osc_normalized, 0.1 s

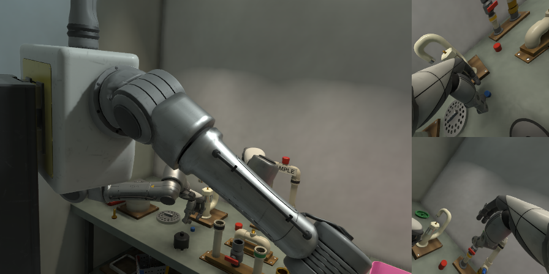R 568 -69 294, 47 48 -74, 53 52 67, 44, tips 14 21 134, 25 81 135, 7 81 135, -11 44 72. L 516 114 40, 0 0 -100, -99 -17 0, 15, tips 16 -29 122, 18 -73 124, 7 -47 80, -11 -44 71. Base. Camera -203 -706 633, 65 72 -23, 75 -65 9

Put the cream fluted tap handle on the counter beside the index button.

[0.000, 0.000, 0.000, 0.000, 0.000, 0.000, 0.16, 0.000, 0.000, 0.000, 0.000, 0.000, 0.000, 0.000, 0.000, 0.000, 0.000, 0.000, 0.000, 0.000, 0.000, 0.000, 0.000, 0.000, 0.000, 0.40, -0.013, 0.060, 0.035, -0.006, -0.073, 0.033, 0.000, 0.000, 0.000, 0.000, 0.000, 0.000, 0.000, 0.000, 0.000]
